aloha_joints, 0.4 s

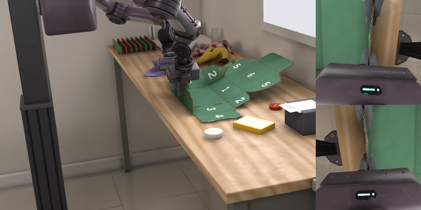R joints 76 45 -108 103 -45 -4 54, 419 -92 40, 1 38 -92, 100 -3 0, 3. L joints 47 28 -69 92 -69 -22 45, 422 -4 39, -1 -38 -93, -100 3 0, 3. Torso joints 839. Base. Camera -52 -1795 585, 20 93 -31, 97 -24 -7
[0.823, 0.492, -1.212, 1.604, -1.202, -0.392, 0.784, 0.02, 1.319, 0.784, -1.892, 1.799, -0.790, -0.063, 0.947, 0.02, 0.839, 0.000, 0.000, 0.000]

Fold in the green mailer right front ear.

[0.819, 0.491, -1.216, 1.594, -1.194, -0.392, 0.774, 0.00, 1.323, 0.793, -1.891, 1.804, -0.802, -0.060, 0.946, 0.25, 0.839, 0.000, 0.000, 0.000]
